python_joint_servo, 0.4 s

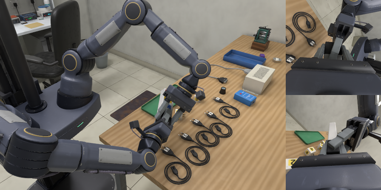R joints -1 82 30 69 56 57 -2, 490 226 172, -22 97 7, 66 10 74, 28. L joints 12 44 -3 75 20 81 116, 506 198 169, -23 -67 -71, -63 -45 63, 54. Torso joints 512. Camera 778 -319 701, -47 66 -58, 82 58 -1
right.servo_j([-0.014, 1.437, 0.531, 1.208, 0.977, 0.987, -0.042])
right.gripper.move(0.028)
left.servo_j([0.209, 0.767, -0.047, 1.310, 0.356, 1.413, 2.020])
left.gripper.move(0.054)
torso.move(0.512)

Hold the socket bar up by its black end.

right.servo_j([-0.013, 1.438, 0.532, 1.208, 0.977, 0.987, -0.043])
right.gripper.move(0.000)
left.servo_j([0.208, 0.765, -0.048, 1.293, 0.354, 1.430, 2.027])
left.gripper.move(0.066)
